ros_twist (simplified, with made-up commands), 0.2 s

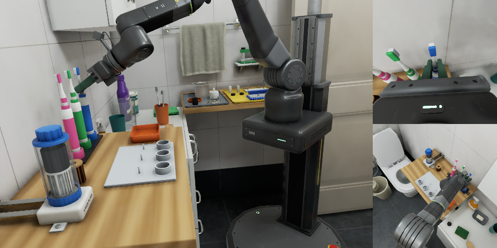R 723 -314 176, 61 -61 -51, -71 -70 0, 13. Camera 1050 515 313, -64 -70 -32, -72 69 -7

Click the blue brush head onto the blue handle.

twist: {linear: {x: 0.001, y: -0.001, z: 0.050}, angular: {x: -0.01, y: -0.01, z: 0.01}}
gripper: {position: 0.000}
